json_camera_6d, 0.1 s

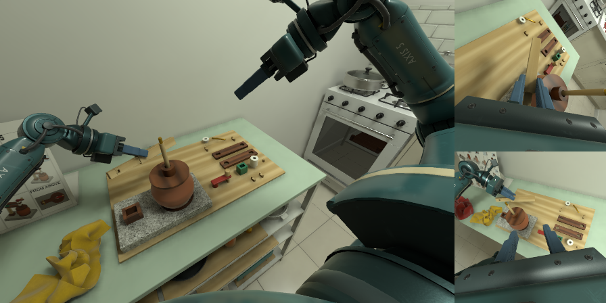R 40 -135 375, -65 39 65, 38 -58 72, 50. L -256 5 526, 57 22 79, 81 0 -58, 21. Base. Head -32 39. Camera 519, 0 -78 -63
{"right": {"position": [0.040, -0.135, 0.375], "rotation": [-0.657, -0.718, -0.229, 0.381, -0.579, 0.721], "gripper": 0.050}, "left": {"position": [-0.256, 0.005, 0.526], "rotation": [0.129, -0.976, 0.177, 0.811, 0.001, -0.585], "gripper": 0.021}, "base": [0.000, 0.000, 0.000], "head": [-0.565, 0.676]}

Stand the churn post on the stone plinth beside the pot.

{"right": {"position": [0.040, -0.135, 0.375], "rotation": [-0.657, -0.718, -0.229, 0.381, -0.579, 0.721], "gripper": 0.050}, "left": {"position": [-0.261, 0.011, 0.513], "rotation": [-0.087, -0.940, 0.330, 0.831, -0.251, -0.496], "gripper": 0.000}, "base": [0.000, 0.000, 0.000], "head": [-0.564, 0.676]}
